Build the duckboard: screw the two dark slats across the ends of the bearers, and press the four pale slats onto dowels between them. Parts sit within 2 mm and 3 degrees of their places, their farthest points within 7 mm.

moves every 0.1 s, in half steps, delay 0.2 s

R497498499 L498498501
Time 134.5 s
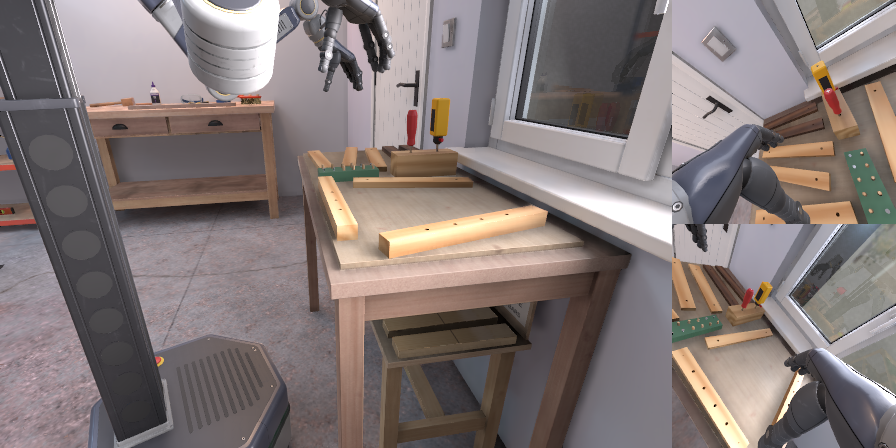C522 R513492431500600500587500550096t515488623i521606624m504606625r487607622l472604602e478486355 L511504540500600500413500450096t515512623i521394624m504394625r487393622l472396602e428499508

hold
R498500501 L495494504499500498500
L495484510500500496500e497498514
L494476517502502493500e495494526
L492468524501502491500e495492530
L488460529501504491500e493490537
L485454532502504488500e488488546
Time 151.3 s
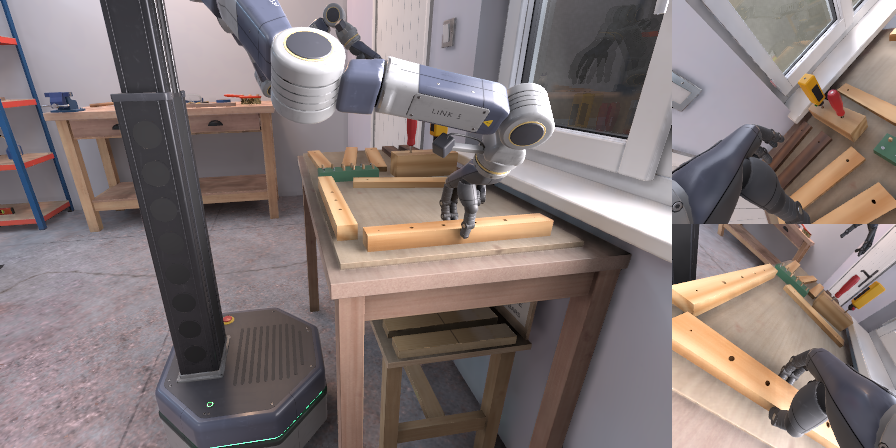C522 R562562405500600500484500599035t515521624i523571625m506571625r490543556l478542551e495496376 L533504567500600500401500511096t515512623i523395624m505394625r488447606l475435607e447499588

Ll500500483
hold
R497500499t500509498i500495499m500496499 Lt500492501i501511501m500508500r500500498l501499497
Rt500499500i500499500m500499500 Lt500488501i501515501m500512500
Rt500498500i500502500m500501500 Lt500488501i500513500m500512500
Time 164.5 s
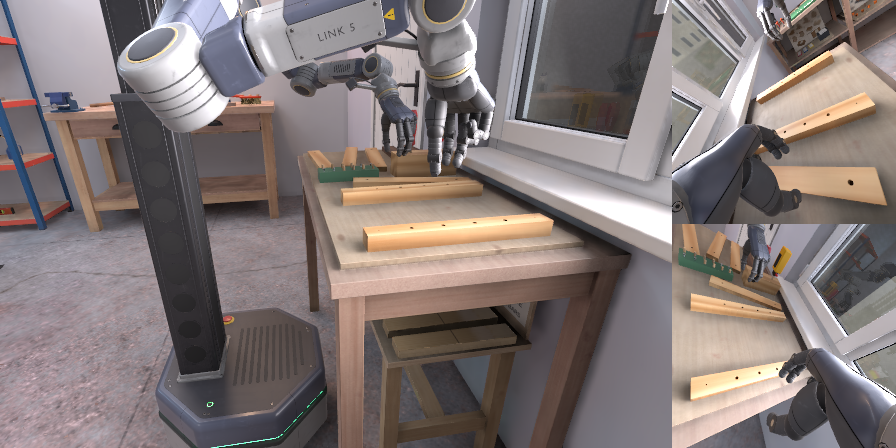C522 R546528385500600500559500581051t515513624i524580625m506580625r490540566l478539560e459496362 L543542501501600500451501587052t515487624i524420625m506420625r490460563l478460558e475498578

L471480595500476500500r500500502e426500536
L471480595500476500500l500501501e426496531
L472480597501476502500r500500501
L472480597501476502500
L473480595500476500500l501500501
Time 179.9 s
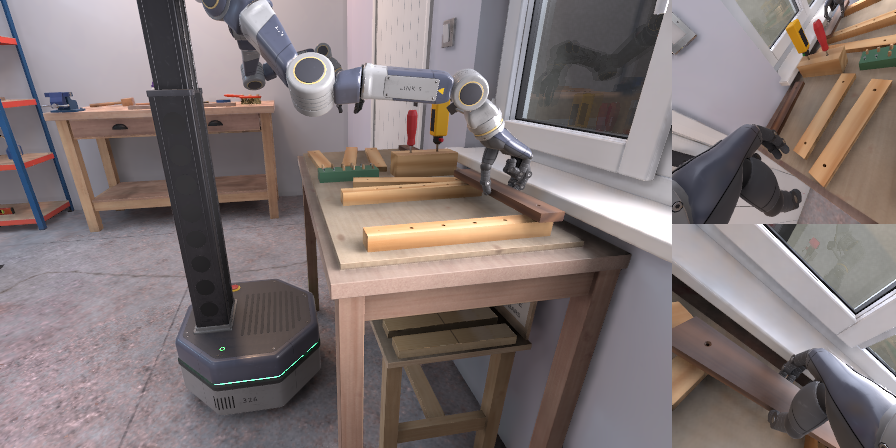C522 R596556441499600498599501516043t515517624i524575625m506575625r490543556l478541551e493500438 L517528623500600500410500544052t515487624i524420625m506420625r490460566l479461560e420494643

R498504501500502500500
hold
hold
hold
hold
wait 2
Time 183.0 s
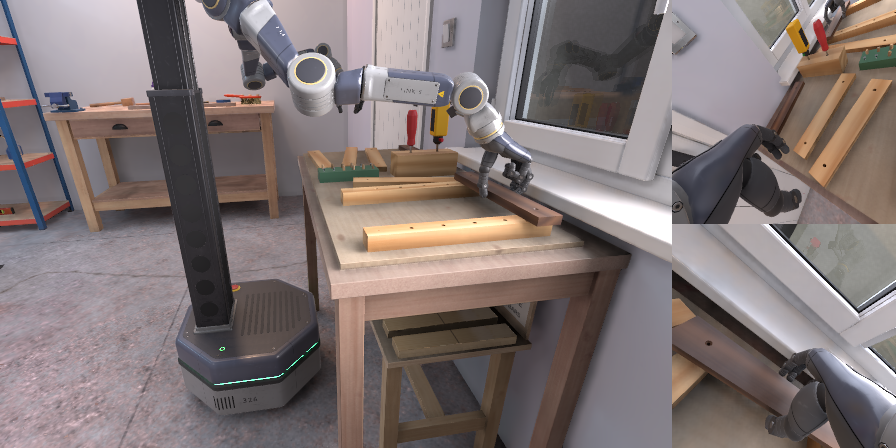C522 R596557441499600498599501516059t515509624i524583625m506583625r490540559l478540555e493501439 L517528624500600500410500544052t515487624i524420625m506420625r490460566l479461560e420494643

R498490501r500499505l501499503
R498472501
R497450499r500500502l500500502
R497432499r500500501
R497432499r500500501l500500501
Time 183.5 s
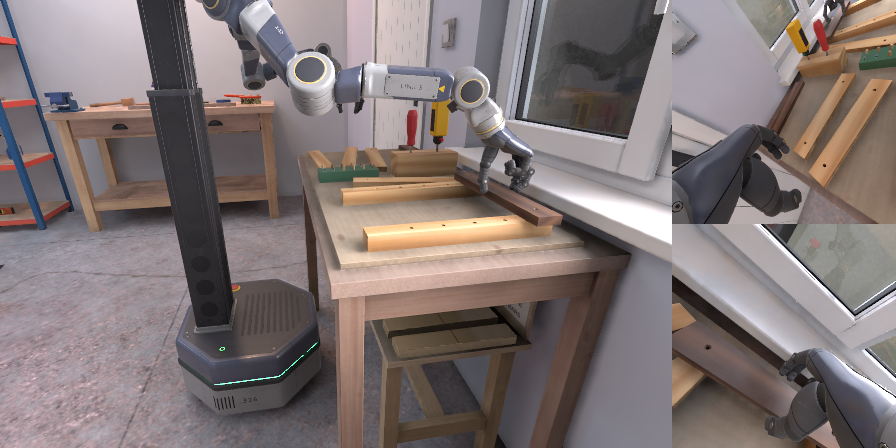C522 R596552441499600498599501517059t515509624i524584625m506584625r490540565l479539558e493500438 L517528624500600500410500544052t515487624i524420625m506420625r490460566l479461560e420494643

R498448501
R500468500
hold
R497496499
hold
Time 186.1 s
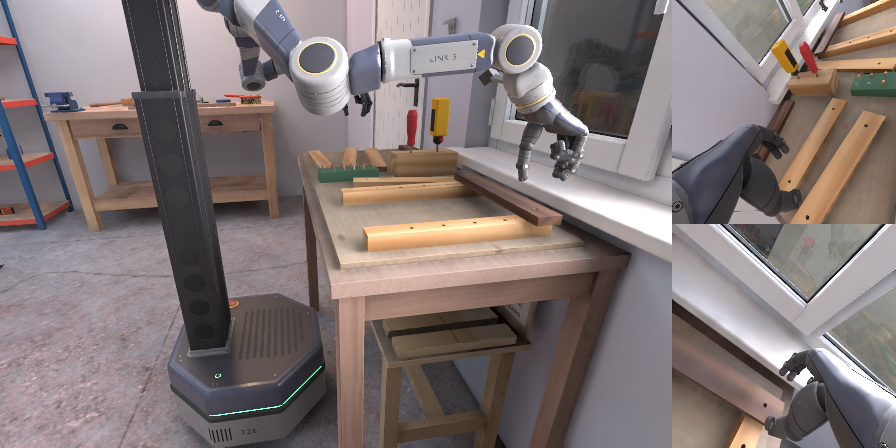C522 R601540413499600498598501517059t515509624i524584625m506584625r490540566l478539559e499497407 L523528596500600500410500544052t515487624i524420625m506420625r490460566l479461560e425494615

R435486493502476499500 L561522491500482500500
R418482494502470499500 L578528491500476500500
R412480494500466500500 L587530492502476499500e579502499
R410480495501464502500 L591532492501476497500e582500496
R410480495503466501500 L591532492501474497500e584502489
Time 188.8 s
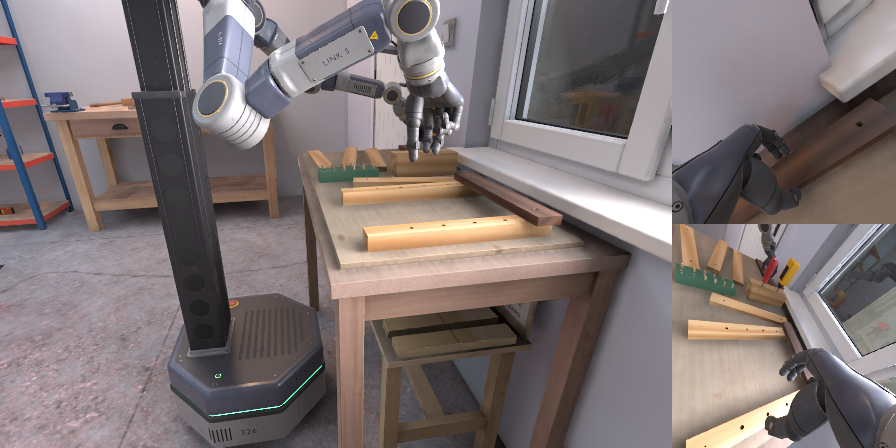C522 R544527410500600500559500581059t515509624i524584625m506584625r490540566l478539559e464509398 L583564589500600500402500482048t515485624i524422625m506421625r490460566l479461560e481497596

Lt499500500i500501500m501500500
Lt500491499i500502499m500501499r500500499l500500499
Lt501483498i500505499m500504499r500500497l500500497
L498496501t502479497i499508499m500508498
L498484501t502482497i499509499m500509498r500500497l501500497
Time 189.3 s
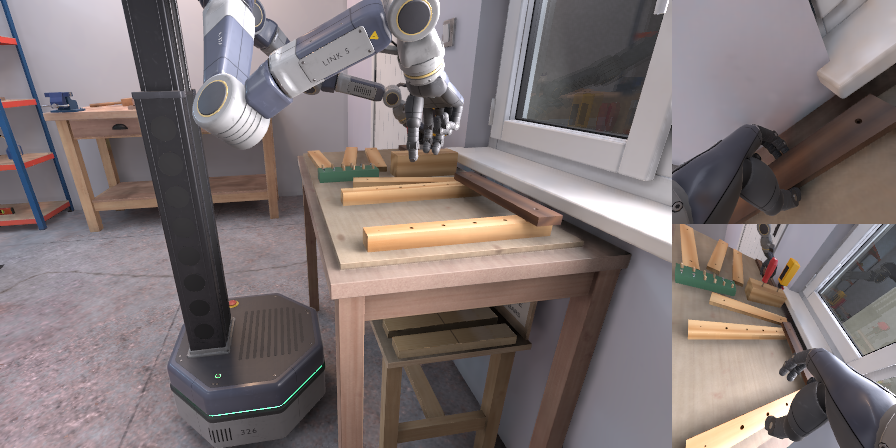C522 R544527410500600500559500581059t515509624i524584625m506584625r490540566l478539559e464509398 L583566589500600500402500482044t515483624i524424625m506424625r490460564l479461558e481497596

L498468501t502482496i499511498m500511497r500500497l501499498
L498438501l501499498
L497410499r500500497l500500498e500468528
L496394495m499509498l500500498
L494392491t501481497r500499497l500500498
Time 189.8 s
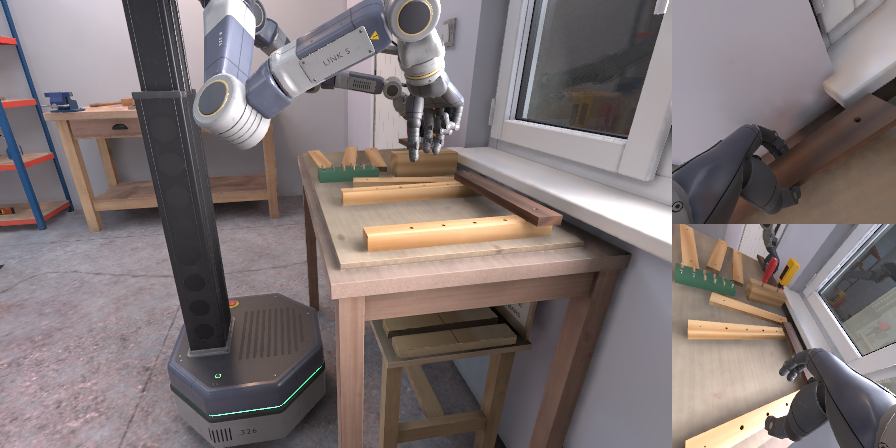C522 R544527410500600500559500581059t515509624i524584625m506584625r490540566l478539559e464509398 L583550589500600500402501482043t516483624i524425625m507425625r490460560l479460554e480494600

L492392484
L489394478r500499498l500499498e511460517
L486396471e515454516
L483398464e517456510
L479406452r499499499l500499499e519462503
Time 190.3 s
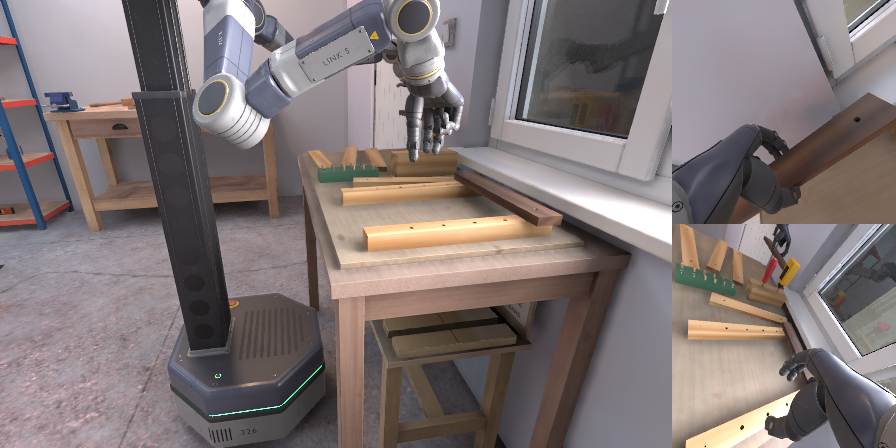C522 R544527410500600500559500581059t515509624i524584625m506584625r490540566l478539559e463509398 L581524584500600501402501482043t515483624i524425625m506425625r490459557l478459552e481484606

L477414440e521466498
L471426427501502502500e523470493
L468438418r500498499e527472487
L463454411e528478483
L461468406e528486478
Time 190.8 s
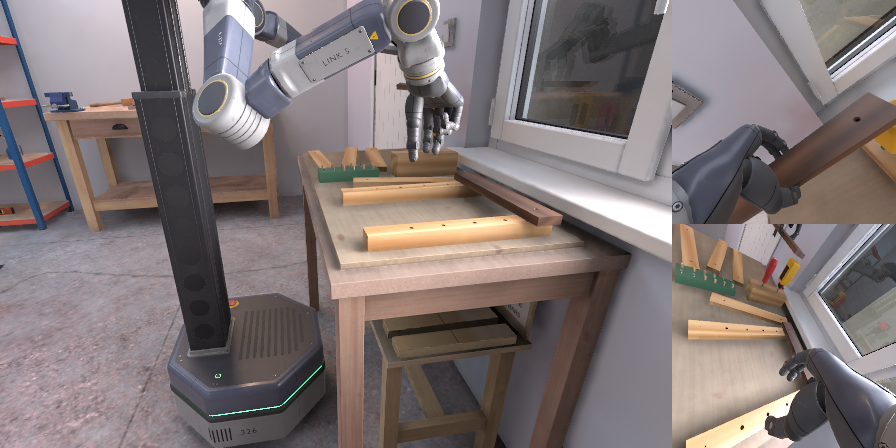C522 R544527410500600500559500581059t515509624i524584625m506584625r490540566l478539559e463509398 L573501564500600501402500483043t515483624i524425625m506425625r490457556l478458551e487475605

L460482404e533490470
R498498501 L459490402e534496465
L461498401e535500458
L461504401e536500454
L459510402e536500449
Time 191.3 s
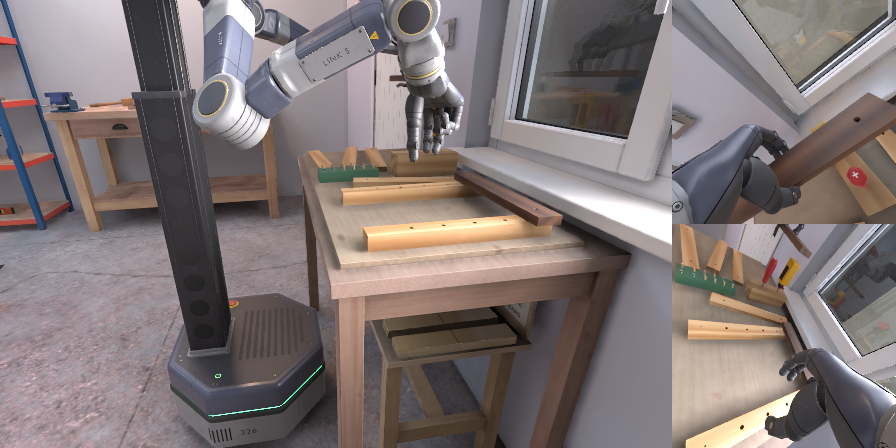C522 R544527410500600500559500581059t515509624i524584625m506584625r490540566l478539559e464509398 L563498539500600501402500483043t515483624i524425625m506425625r490457556l478458551e496472597

L457516403e534506444
L460520404498502501500e532508438
L461526406e528508435
L462530408e526510430
L462534408e523512427
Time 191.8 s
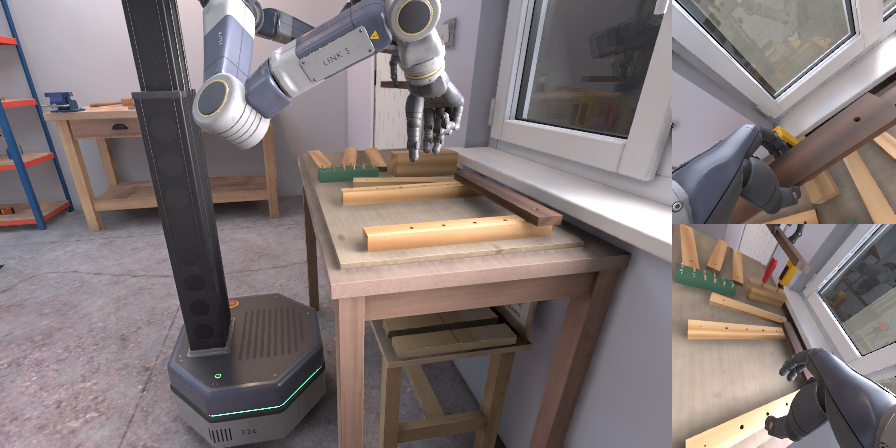C522 R544527410500600500559500581059t515509624i524584625m506584625r490540566l478539559e464509398 L552503512500600500401500483043t515483624i524425625m506425625r490457556l478458551e504474580

L462538410e517514424
L462540410e512514422
L461542412e507514420
L462544414e502516422
L464544413499502498500e496516420
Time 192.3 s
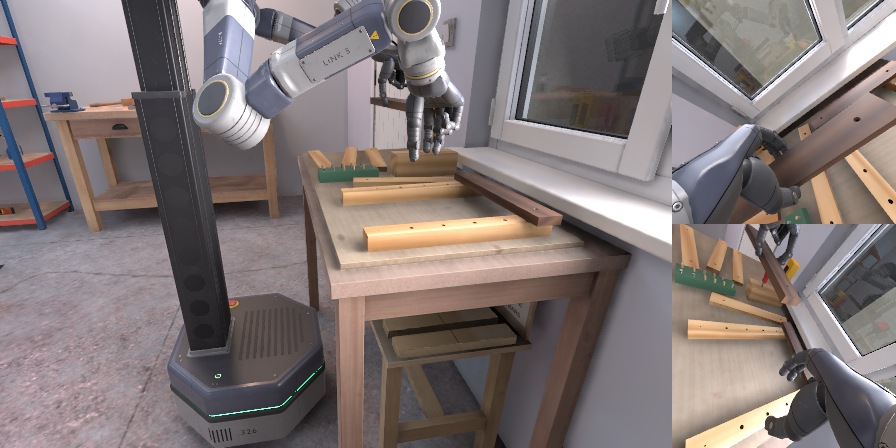C522 R544527410500600500559500581059t515509624i524584625m506584625r490540566l478539559e464509398 L542515486499600500401499483043t515483624i524425625m506425625r490457556l478458551e509477558

L464546413e491516418
L464546413e486514415
L464546413e481510413
L462546414t500481496m500509498e476506413
L462544414
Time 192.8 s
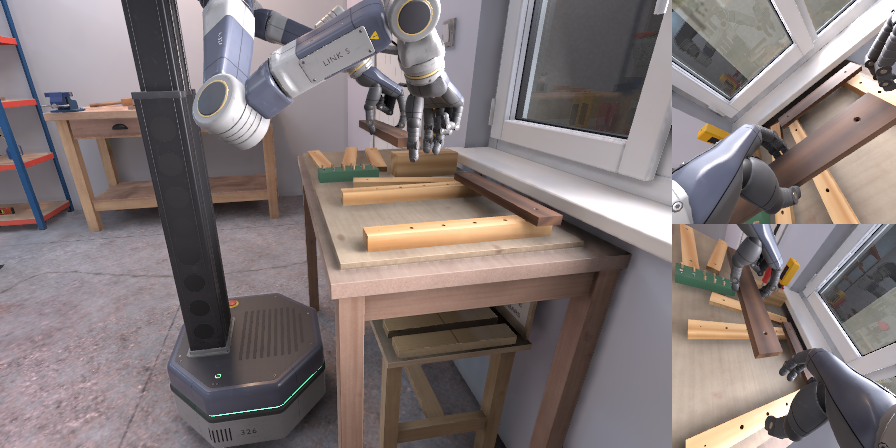C522 R544527410500600500559500581059t515509624i524584625m506584625r490540566l478539559e464509398 L532528461500600501401500484043t515483624i524425625m506425625r490457556l478458551e505481535

L464544413
L464544415
L466544423
L472546434
L481550456
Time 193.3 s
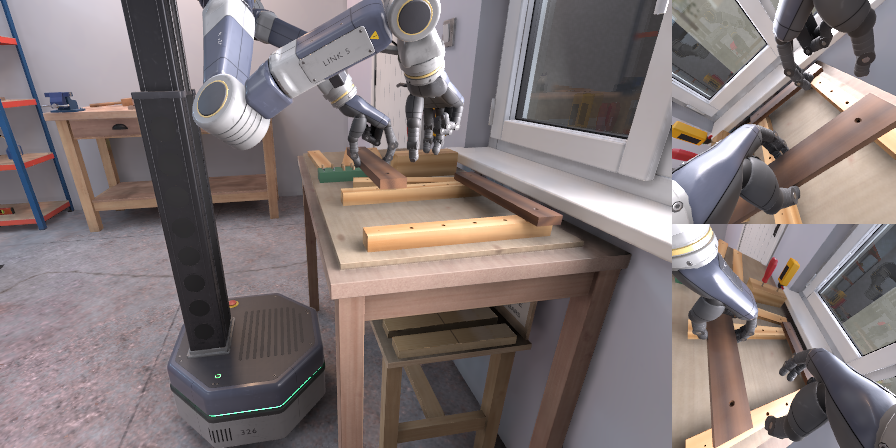C522 R544527410500600500559500581059t515509624i524584625m506584625r490540566l478539559e464509398 L521543435500600501401500484043t514483624i524425625m506425625r490457556l478458551e493483511

L489554477
L495544493
L498530501
L499516503
hold
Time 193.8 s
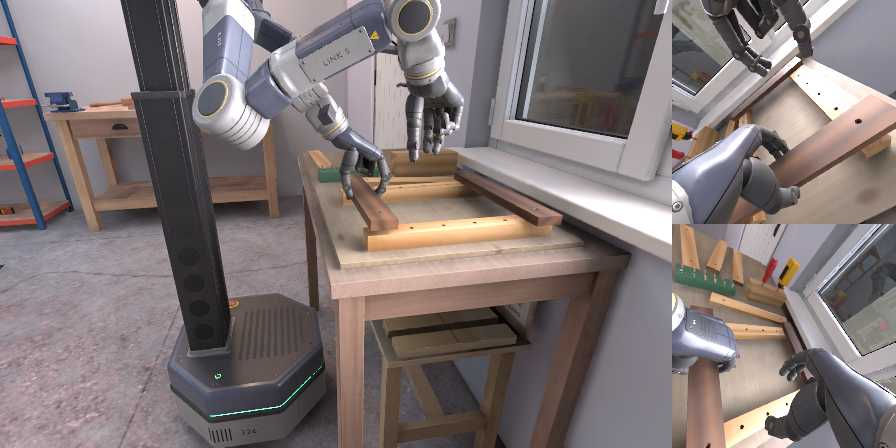C522 R544527410500600500559500581059t515509624i524584625m506584625r490540566l478539559e464509398 L519555430500600500401500484043t514483624i524425625m506425625r490457556l478458551e483486503

Lt502481496m500510497
hold
hold
hold
hold
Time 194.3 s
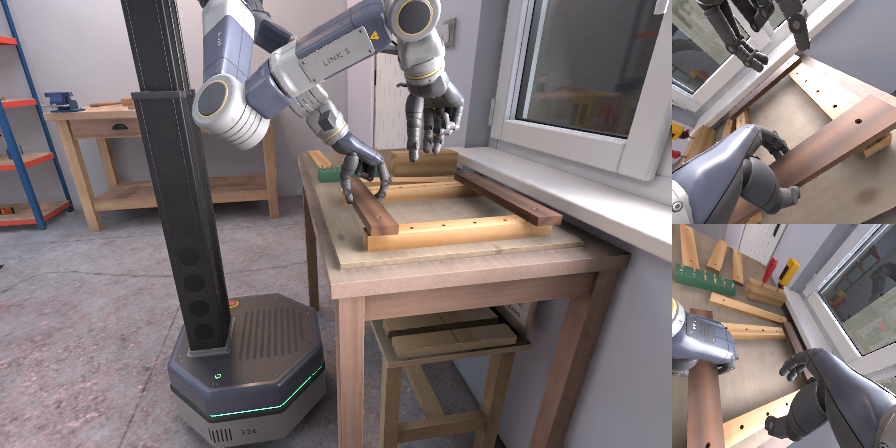C522 R544527410500600500559500581059t515509624i524584625m506584625r490540566l478539559e464509398 L519556430500600500401500484043t515483624i524425625m506425625r490457556l478458551e483486502

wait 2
L496498500502502499500
L495500498504502499500
L496500500
L498500501499498498500
L499502503
L497504503t503480496i498510499
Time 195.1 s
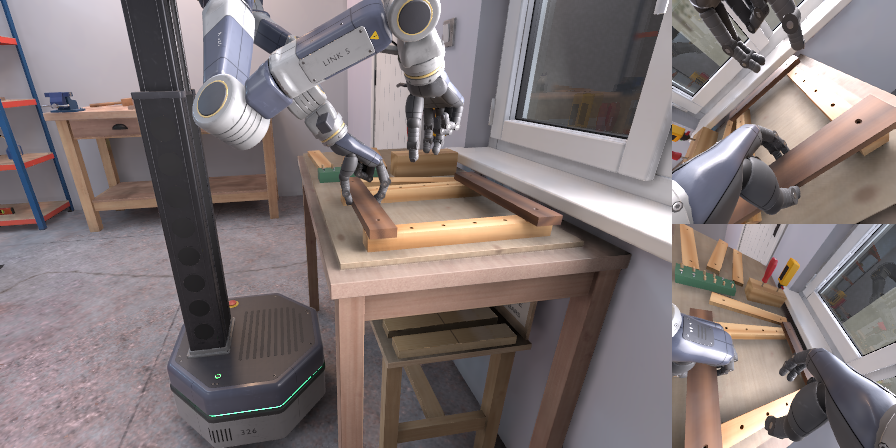C522 R544527410500600500559500581059t515509624i524584625m506584625r490540566l478539559e464509398 L519556429501600502401501484043t515483624i524425625m506425625r490457556l478458551e482486501

L497502503500500500500
hold
hold
hold
hold
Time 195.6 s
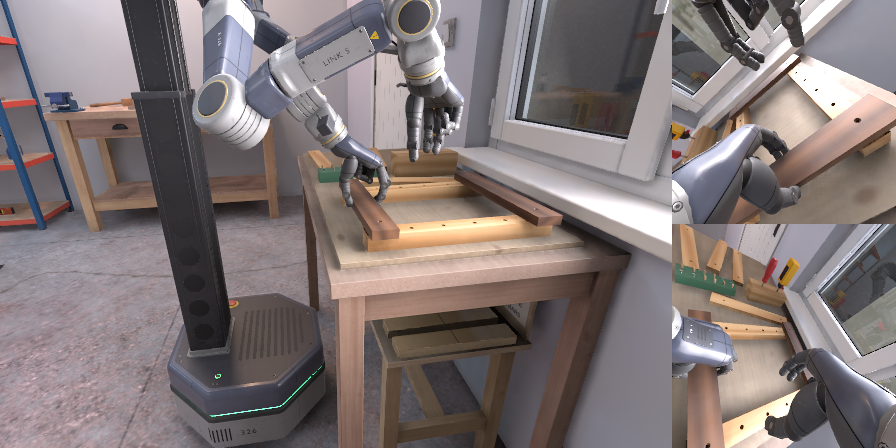C522 R544527410500600500559500581059t515509624i524584625m506584625r490540566l478539559e464509398 L519557430501600501401501484043t516483624i523425626m506425625r490457556l478458551e481486501

hold
hold
L498494501
L499492503
L499494503500502500500
L497496503500504500500
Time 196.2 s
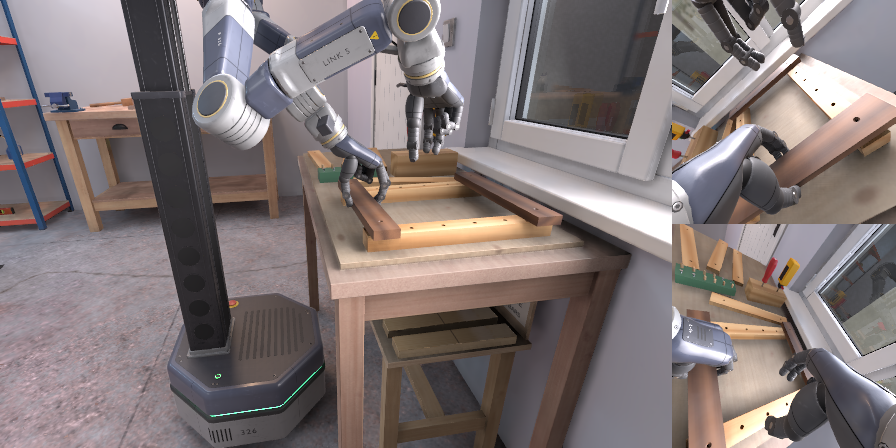C522 R544527410500600500559500581059t515509624i524584625m506584625r490540566l478539559e464509398 L519557429501600502401501484043t516483624i523425626m506425625r490457556l478458551e481486501

L497500503
L499502503t500480496
hold
hold
hold
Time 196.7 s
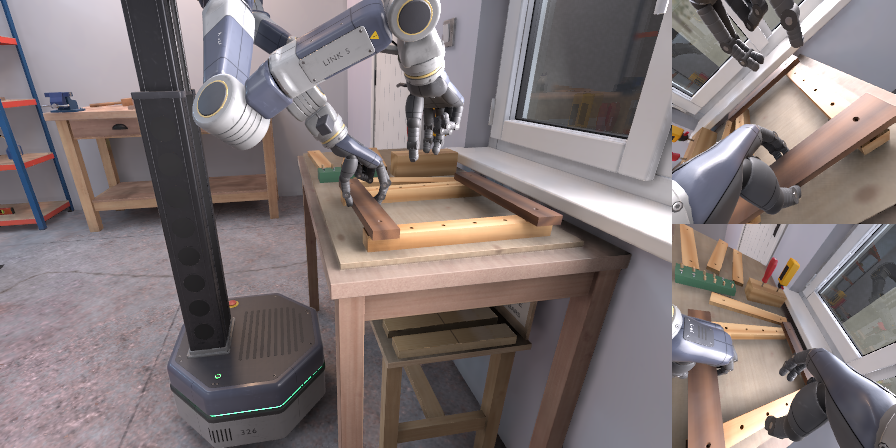C522 R544527410500600500559500581059t515509624i524584625m506584625r490540566l478539559e464509398 L519557430501600502401501486043t516483624i523425626m506425625r490457556l478458551e482487501

hold
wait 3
Ri500502500m501501500
Rt500495501i499507501m500504501r500499505l501500501
Rt500487501i498512501m499511501r499501525l502497512
Rt500482499i498518499m498517500r496526550l499510539
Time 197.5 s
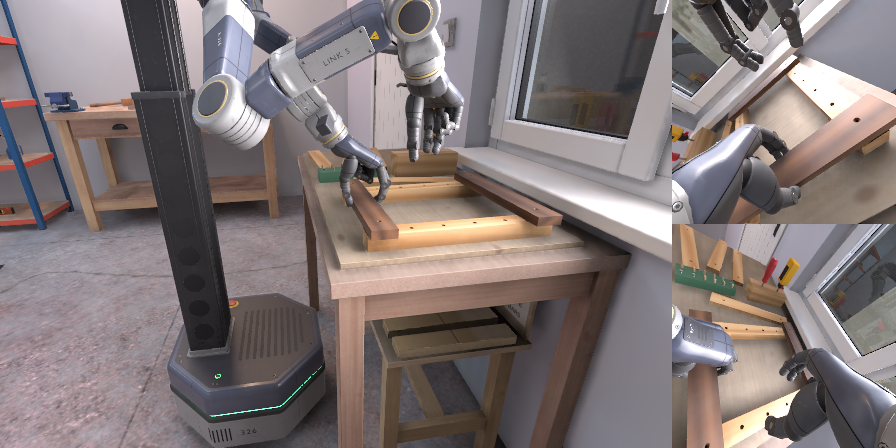C522 R544527410500600500559500581063t515508625i524587626m506585625r490540567l479539559e464509398 L519557430501600502401501486043t515483624i523425626m506425625r490457556l478458551e482487501

Rt500485497i498512498m498518499r496553550l493542547
Rt500491498i499508498r498563528l491563530
Rl494551506
Rr501520498l499525494
Rl501510495
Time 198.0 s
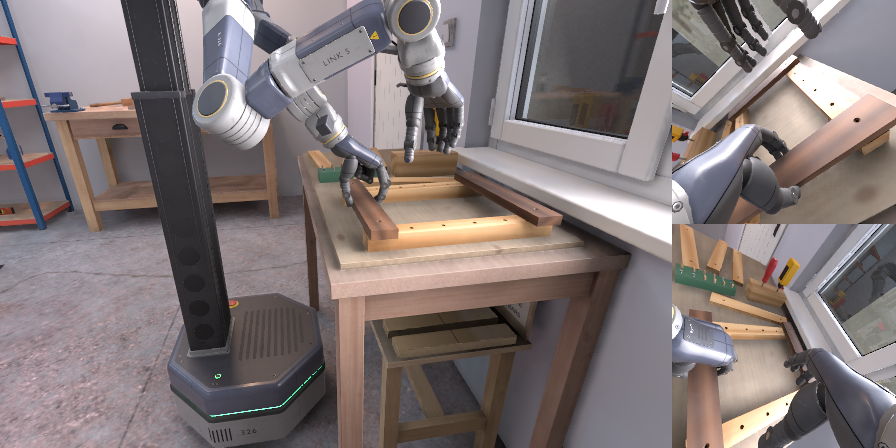C522 R544527410500600500559500581096t515488623i521606624m504606625r487603623l471596606e464509398 L519557430501600502401501486043t515483624i523425626m506425625r490457556l478458551e482487501

Rt500508501i500492501m500491500r500493499l501500500 Lt500490499i500505500m500505499
Rt500509501m500488500r500489499l500496502 Lt501500500i500501500m500501500
Rt500508501i500493500m500495500 Lt500501500i500499500m500499500
Ri500498500m500499500l500500501 L496500501t500502500i500497500m500497500
Rt500507501i500497501m500498500l500499501 Lt500503500i500496500m500496500
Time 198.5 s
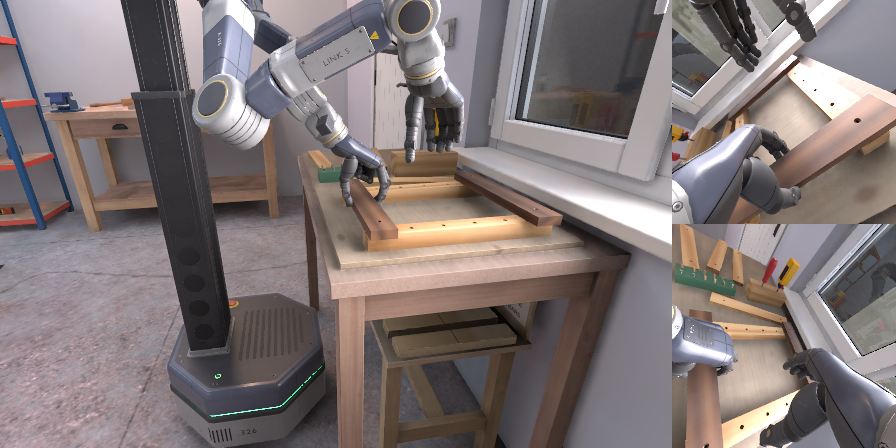C522 R544527410500600500559500581085t515497624i521597625m504597625r487596621l472597606e464509398 L519557430501600502401501486046t515485625i523424626m506424625r490457556l478458551e482487501

Rt500502500i500498500l500499500 Lt500507500i500492500m500492500r500501502l500501501
Rt500506500i500496500m500499500l500498501 L499498503t500505500r500504504l500500503
Rt500498499i500499499m500499500 Lr500501505l500501504
Rt500498500l500499501 Lr500501503l501502506
Ri500501500l500499500 Lr500499504
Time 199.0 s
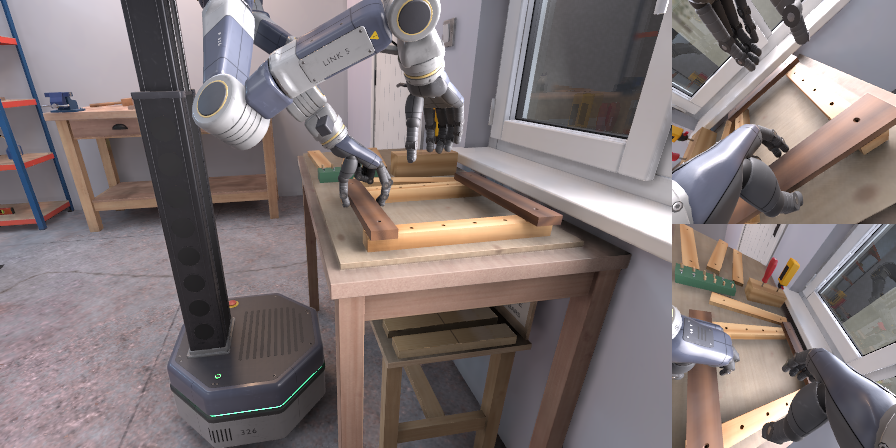C522 R544527410500600500559500581078t515501624i521593625m504595625r487595621l472596607e464509398 L519557430501600502401501486060t515491625i523416626m506416625r490459560l478459554e482487501

L497486503l500500502
L497464503r500499503l500500502e516482502
R501496513500502500500l500501500 L499446513500502500500r500500502
R509490533500506500500 L498436533500506500500
R516484558500510500500 L499446563500510500500r500501501
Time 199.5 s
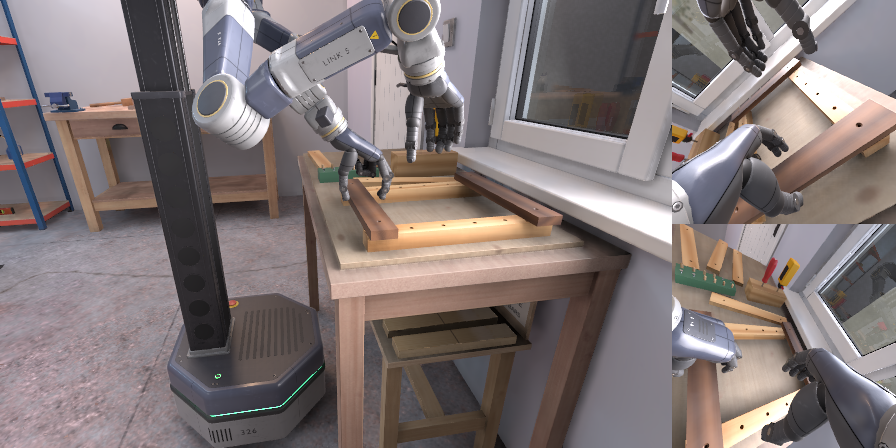C522 R544527410500600500559500581080t515499625i521594625m504595625r487595621l472596607e464509399 L519550431501600502401501486061t515491625i523416626m506416625r490458564l478460559e486484504

R524478583500514500500 L500466592500512500500r500501501e562512598
R527474597502518499500 L499484608501512502500e553518612
R528472599502518499500 L500490610501512502500e538520614
R528472599502518499500 L499490608501512502500r500500501e526516615
R528472599499518498500 L498490608501512502500e515512614
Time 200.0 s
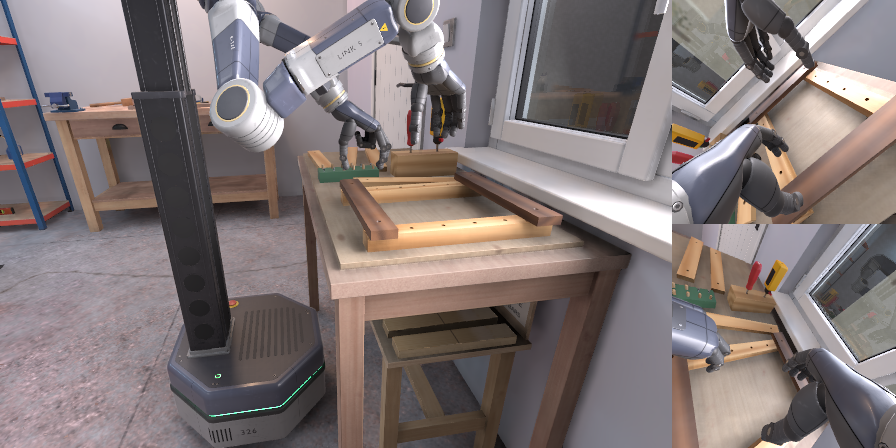C522 R551522432499600501570500572080t515499625i521594625m504595625r487595621l472596607e471511402 L520541455501600501400501497061t515491625i523416626m506416625r490460565l478461559e501488532

R526474599499518498500 L498488608500512500500e507508616
R528474599502518499500 L499488608500512500500e499502617
R528474599502518499500 L499488608503512501500e490496616
R528472599502518499500 L499488608503510501500e480492618
R528472599502518499500 L501488607500510500500e468486620
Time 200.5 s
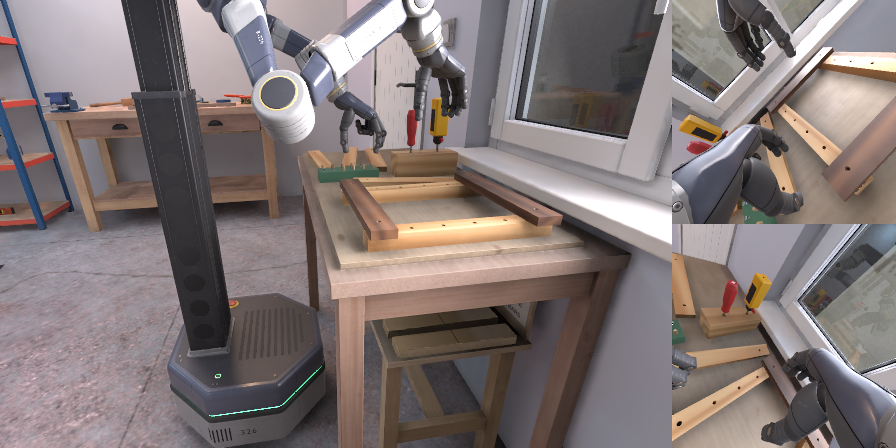C522 R561514463500600501582499557080t515499625i521594625m504595625r487595621l472596607e487507407 L521538488501600501400501510061t515491625i523416626m506416625r490460566l478461559e503489565

R528474599502520499500 L501488607500512500500e456480623
R528474599502520499500 L500488610501512502500e444472621
R528474599502518499500 L500488610501512502500e434466616
R528474599502518499500 L499488608500510500500e423458610
R527472597502518499500 L499488608500510500500e411452602
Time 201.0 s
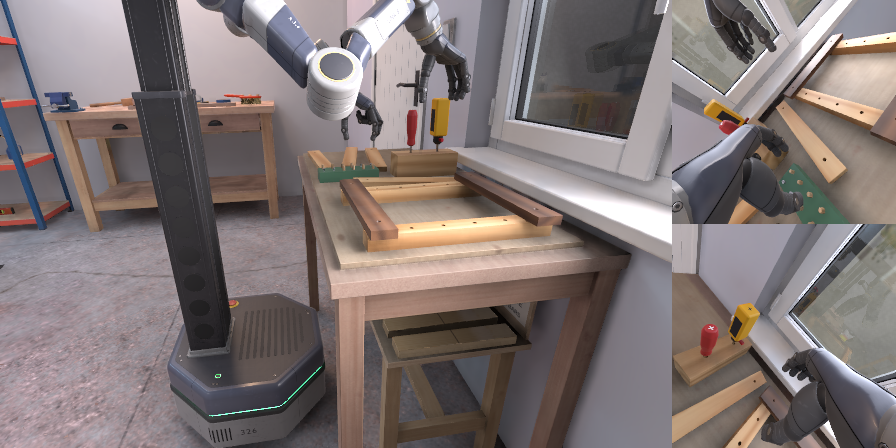C522 R571507490500600502591499541080t515499625i521594625m504595625r487595621l472596607e508498420 L522535518501600501402500521061t515491625i523416626m506416625r490460566l478461559e490483599

R527472597501518497500 L499488608500512500500e400444591
R527474597501518497500 L501488607500512500500e399434576
R527474597502518499500 L501488607500510500500
R528474594502518499500 L501488607501510502500
R524486583501516497500 L501488607501512502500e418406532
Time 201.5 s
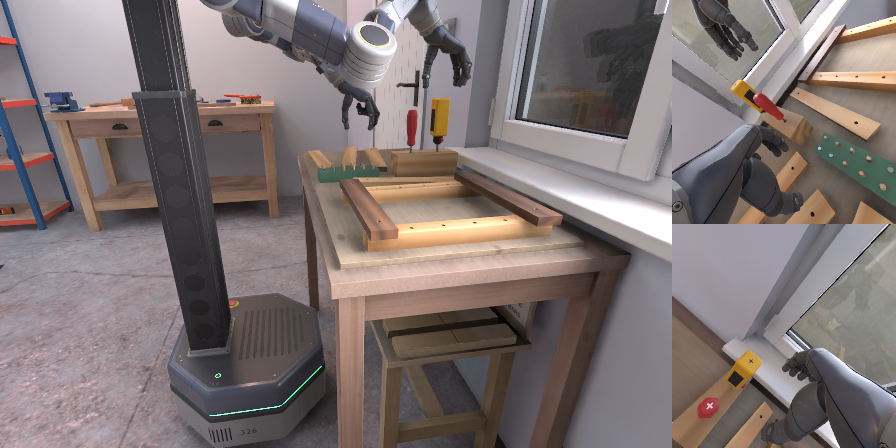C522 R579500515501600503596498526080t515499625i521594625m504595625r487595621l472596607e522485443 L523532545501600501405501531061t515491625i523416626m506416625r490460566l478461559e463467622

R519506565501512497500 L501488605498512501500e431396516
R512522541502510499500 L500488599498512501500
R504530516502506499500 L500488588500510500500
R500532500502504499500 L502488577502508499500
R499518496 L502490559500506500500
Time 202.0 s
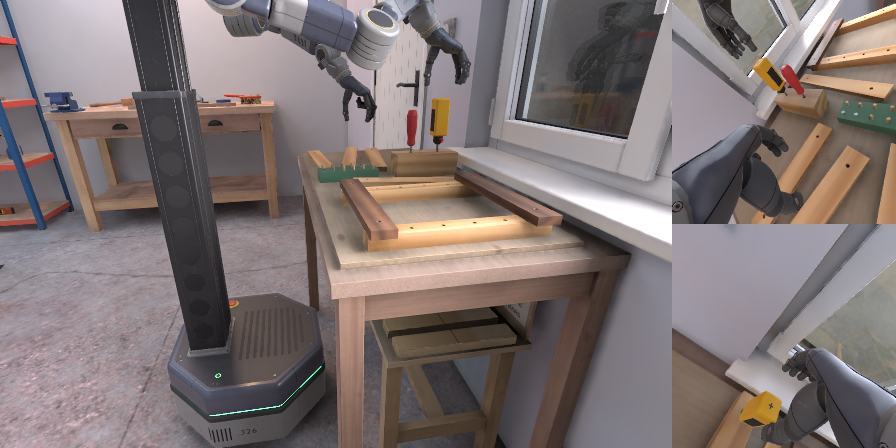C522 R584503531502600503599498515080t515499625i521594625m504595625r487595621l472596607e523480458 L523529574500600500409500541061t515491625i523416626m506416625r490460566l478461559e445440626

L499494541500506500500
L497498519
hold
L500498496500500500500
R500498496 L500498494
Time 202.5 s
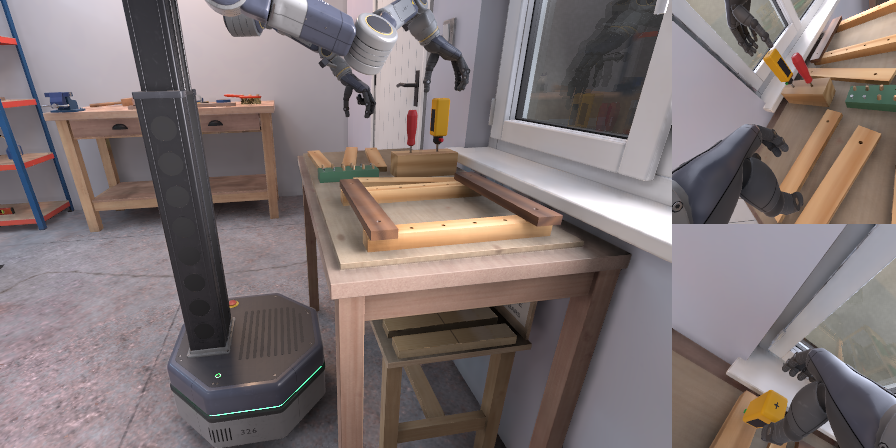C522 R584505531502600504599498514080t515499625i521594625m504595625r487595621l472596607e523482458 L524528584500600500410500544061t515491625i523416626m506416625r490460566l478461559e439441627

hold
hold
hold
hold
hold
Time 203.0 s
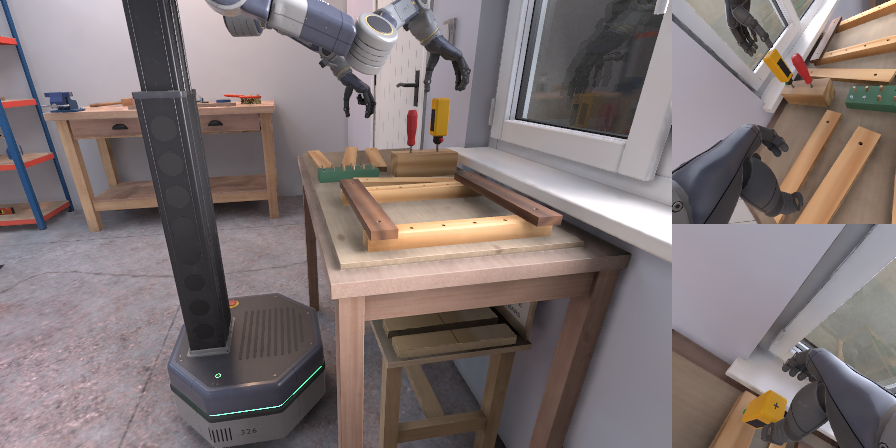C522 R584505531502600504599498515080t515499625i521594625m504595625r487595621l472596607e523482458 L524528583500600500410500544061t515491625i523416626m506416625r490460566l478461559e439441627

hold
hold
R498500494 L499498496
L498498494e508494499
hold
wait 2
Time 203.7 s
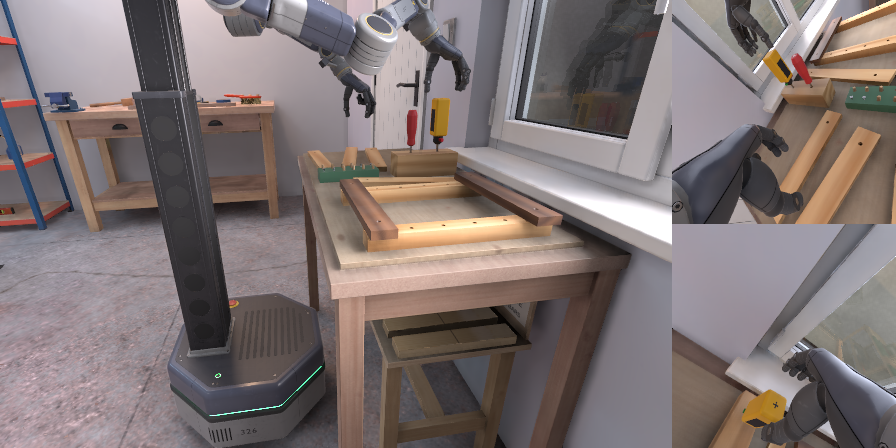C522 R584505530502600504599498514080t515499625i521594625m504595625r487595621l472596607e523482458 L524528583500600500410500544061t515491625i523416626m506416625r490460566l478461559e440440626

R496512495500496500500t500503500i500495500m500496500r500495500l500497501
R496530495500494500500t500504500m500495500r500494500l500496502
R496550495500496500500i500495500m500495500r500494500e493522488
R499562496t500504500i500495500m500495500r500494500l501493501
R499564496t500504500i500495500m500495500r500494500l501492501
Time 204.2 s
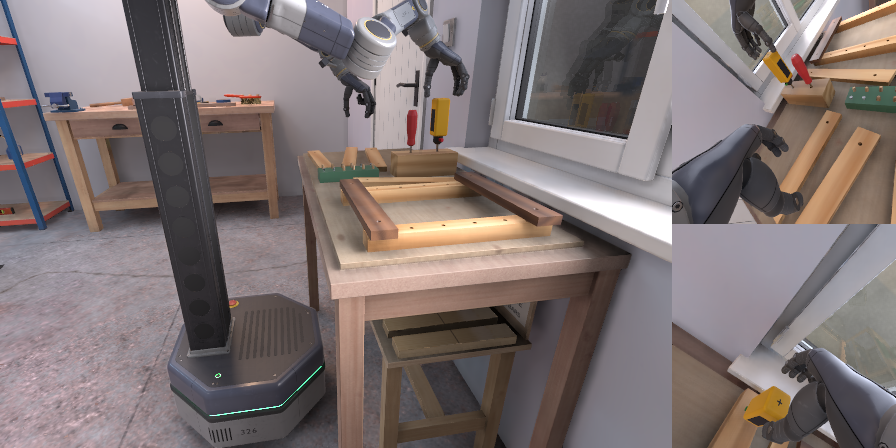C522 R583512530502600504598498518072t515503625i521589625m504590625r487589621l472592608e522485456 L524528583500600500410500544061t515491625i523416626m506416625r490460566l478461559e440440626

R499558498i500495500m500495500r500494500
R497546499t500504500i500495500m500495500r500495500l500495500
R497532497t500504500i500495500m500495500r500495500l500495500
R499520496t500504500i500495500m500495500r500495500l500495500
R499514496t500504500i500495500m500495500r500495500l500495500
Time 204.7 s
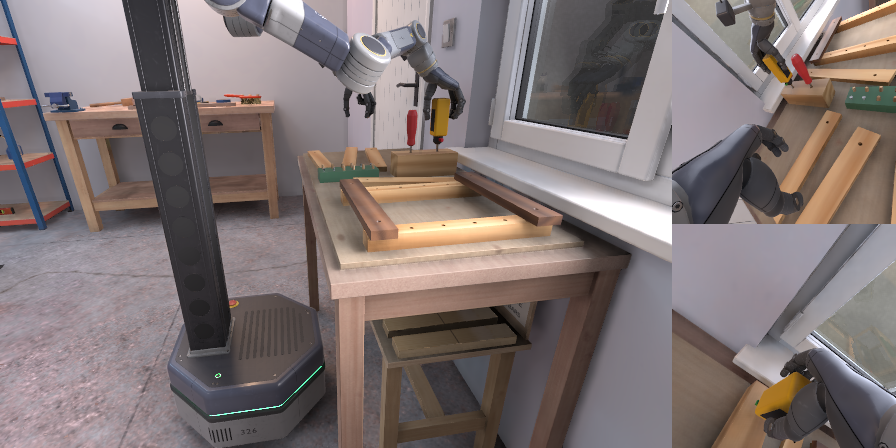C522 R583527530501600504598498518057t515509625i521580625m504582625r487580621l473581609e518492455 L524528583500600500410500544061t515491625i523416626m506416625r490460566l478461559e440440626

Rt500504500i500495500m500495500r500495500l500495500
Rt500504500i500495500m500495500r500495500l500495500
Rt500499500i500495500m500495500r500495500l500495500
Ri500495500m500495500r500495500l500495500
Ri500495500m500495500r500496500l500495500
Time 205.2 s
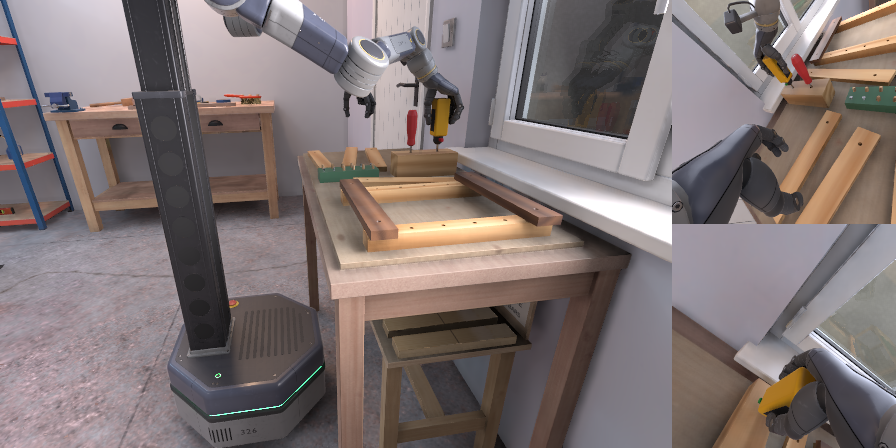C522 R583529530502600504598498517046t515513625i521573625m504575625r487573621l473574609e518492455 L524528583500600500410500544061t515491625i523416626m506416625r490460566l478461559e440440626

Ri500495500m500495500r500496500l500495500
Ri500495500m500495500r500496500l500495500
Ri501500500m500495500r500496500l500495500
Rt500503500i500499500m499500500r500495500l500498500
R497498499t500512499i500495499m500499499r500499500
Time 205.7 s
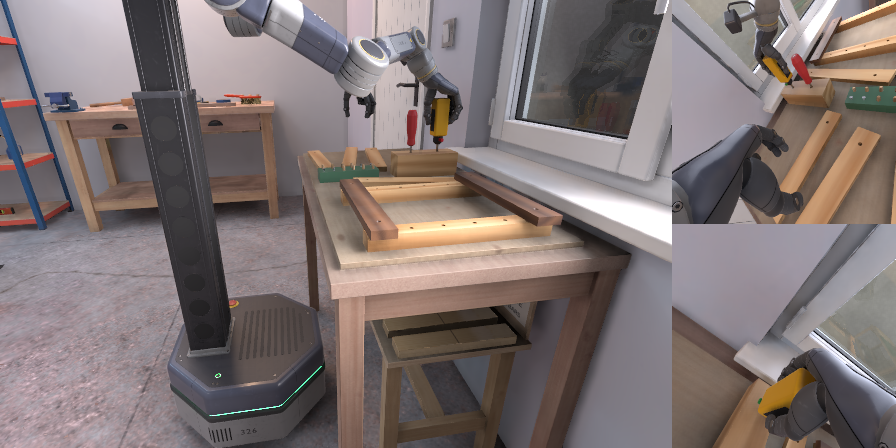C522 R584528530502600504598498517042t515510625i521568626m504568626r487567622l473565609e518492455 L524528583500600500410500544061t515491625i523416626m506416625r490460566l478461559e440440626

R497490499t501520497i499491497m500497498r500498500
R497478499t501516498i500492498r501497499
R497456499i500491498m500495499
R497438499t500516497i500490497r501496499e515470500
R499424496t500519497i499489497m500495498
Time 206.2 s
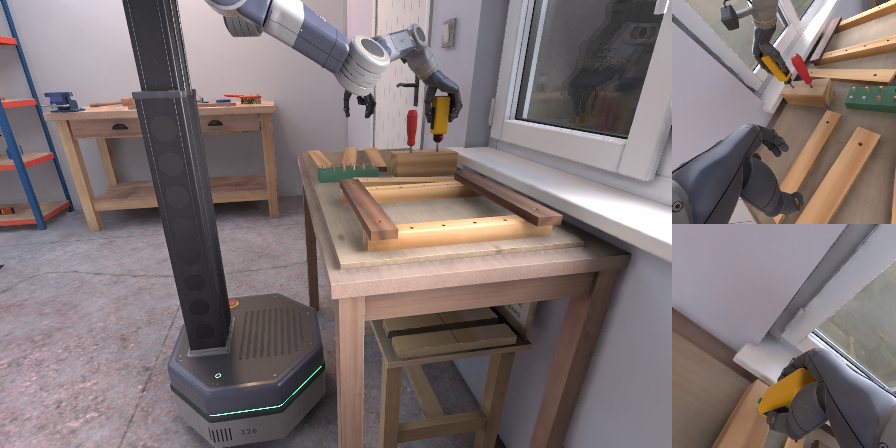C522 R583524530502600504598498517037t516515624i521568625m504568625r488567622l473565609e519491455 L524528583500600500410500544061t515491625i523416626m506416625r490460566l478461559e440440626

R499416496500498500500t500520496i499489497r500496499
R493408498500494500500
R488402498500492500500
R479398495500490500500e518450502
R465398494500488500500
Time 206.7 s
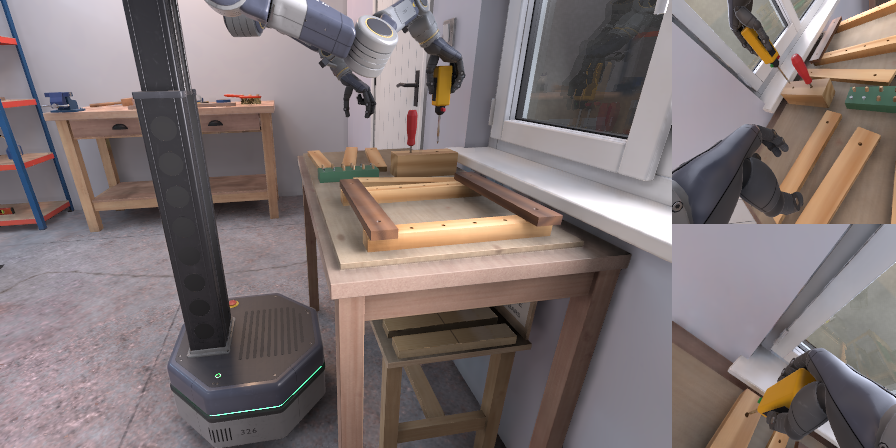C522 R583501530502600504598498521037t516515624i521567625m504567625r487566622l473565609e523481456 L524528583500600500410500544061t515491625i523416626m506416625r490460566l478461559e440440626

R451402491500488500500
R439412492501488502500
R424430491501488502500
R411454488500488500500e503492490
R405492488498488501500e499512486
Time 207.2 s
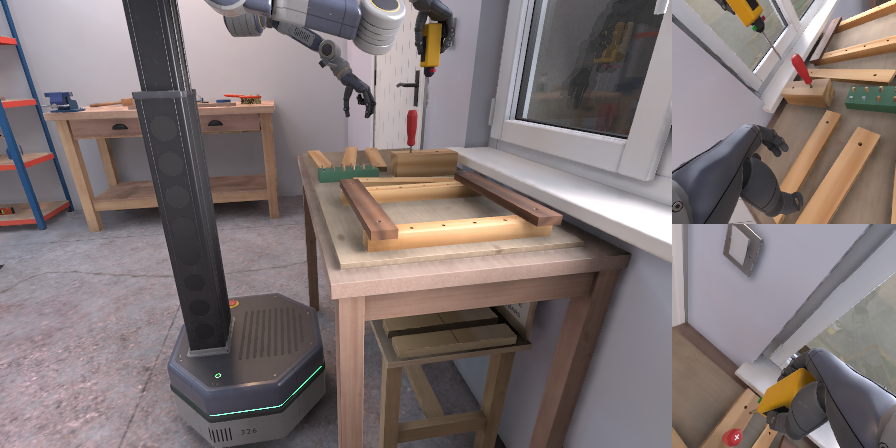C522 R568477529501600505595498532037t516516624i521567625m504567625r487566622l473565609e526471455 L524528583500600500410500544061t515491625i523416626m506416625r490460566l478461559e440440626

R405526488499488503500e492536484
R409554488499488503500e485554484
R418568489501488502500t499520497r501495498e480562478
R430578491501488502500
R437584493499488503500
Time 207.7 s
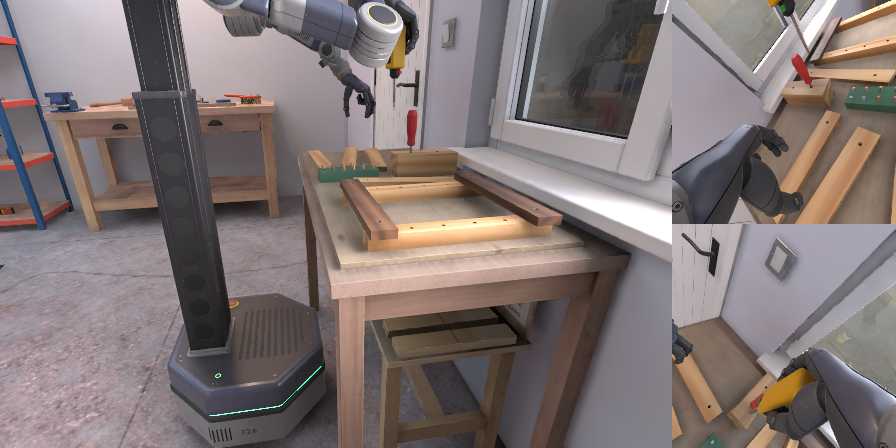C522 R543485527500600504590498543037t516515624i521567625m504567625r487566622l473565609e523482450 L524528583500600500410500544061t515491625i523416626m506416625r490460566l478461559e440440626

R450588494499488503500t498520496m501495499r500496499
R464588495500488500500e463560465
R476578494500490500500e465548466
R488566496501492502500e468538474
R495548498e476528482
